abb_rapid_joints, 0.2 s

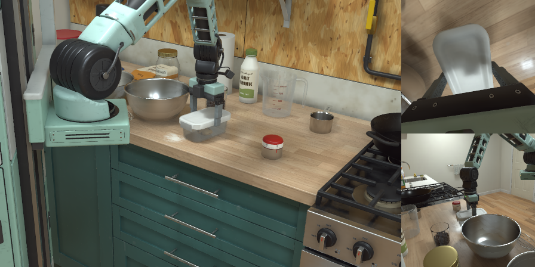R joints -39 52 13 98 -20 32 30, 574 275 63, 1 0 -100, 56 -83 0, 97. Torso joints 833. Camera 262 -1291 684, 17 90 -39, 98 -17 4
MoveAbsJ [-38.8,51.5,13.3,98.0,-19.8,32.4,29.8], vmax, fine, tool0;
g_MoveTo 97.0;
Set_torso [833.4];

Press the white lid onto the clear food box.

MoveAbsJ [-38.8,51.8,13.3,97.8,-19.8,32.3,29.8], vmax, fine, tool0;
g_MoveTo 110.0;
